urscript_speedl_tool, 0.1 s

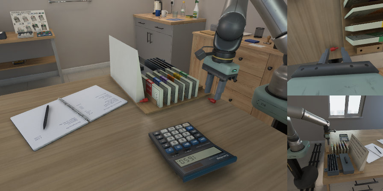R 238 314 575, -7 100 2, -41 -4 91, 39. Base. Camera 350, -1 49 87, 100 1 0

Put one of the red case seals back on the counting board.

speedl(in_tool([0.002, -0.003, -0.015, -0.07, 0.12, 0.70]), a=5)
rq_move(197)
set_base([0.000, 0.000, 0.00])
